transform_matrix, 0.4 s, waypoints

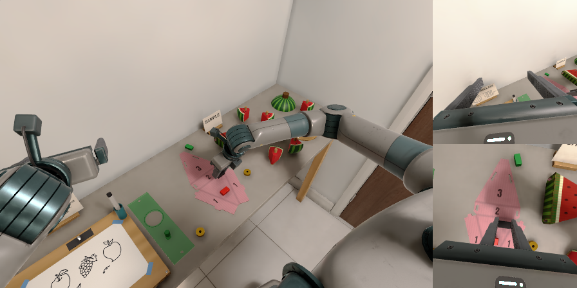R 596 38 43, 31 10 -95, 31 -95 0, 35. L 521 438 415, 85 2 -52, 0 -100 -3, 128. Base. Camera 79 299 798, 63 -30 -72, -42 -91 1
right matrix: 0.901 0.307 0.306 0.596 0.290 -0.952 0.099 0.038 0.322 0.000 -0.947 0.043; gripper: 0.035
left matrix: 0.523 0.005 0.853 0.521 -0.022 -1.000 0.019 0.438 0.852 -0.029 -0.522 0.415; gripper: 0.128
base: 0.000 0.000 0.000

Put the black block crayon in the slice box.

right matrix: 0.900 0.308 0.308 0.595 0.291 -0.952 0.099 0.038 0.324 0.000 -0.946 0.019; gripper: 0.029
left matrix: 0.521 0.005 0.853 0.521 -0.023 -1.000 0.020 0.438 0.853 -0.030 -0.521 0.415
